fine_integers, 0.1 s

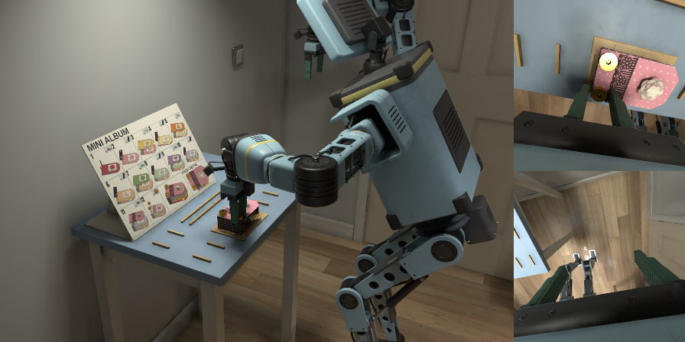R 439 -305 286, 0 0 -100, 0 -100 0, 110. L 364 447 64, 0 0 -100, -2 -100 0, 34. Base. Camera -253 1552 813, 41 -80 -44, -89 -45 0
43867,-30495,28628,31415,-1,4,11000,36398,44738,6374,31401,-328,-3,3351,0,0,0

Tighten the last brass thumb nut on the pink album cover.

43867,-30494,28629,31415,-1,4,11000,36397,44849,7674,31401,-263,-2,3351,-5,-23,2
